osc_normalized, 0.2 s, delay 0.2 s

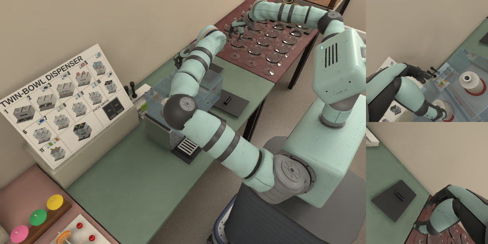R 603 -440 1043, 0 0 -100, 100 4 0, 19, tips 13 18 104, 12 61 105, 6 37 62. L 542 19 1162, 1 0 -100, -100 -4 -1, 65, tips 13 0 105, 20 -78 106, 6 -78 105. Base. Camera 66 619 1807, 40 -48 -78, -77 -64 1

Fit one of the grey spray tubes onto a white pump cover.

[-0.002, 0.000, 0.001, 0.000, 0.000, 0.000, 0.54, 0.000, 0.000, 0.000, 0.000, 0.000, 0.000, 0.000, 0.000, 0.000, -0.003, 0.000, 0.001, 0.000, 0.000, 0.000, -0.62, 0.000, 0.000, 0.000, 0.000, 0.000, 0.000, 0.000, 0.000, 0.000, -0.018, -0.092, 0.089]
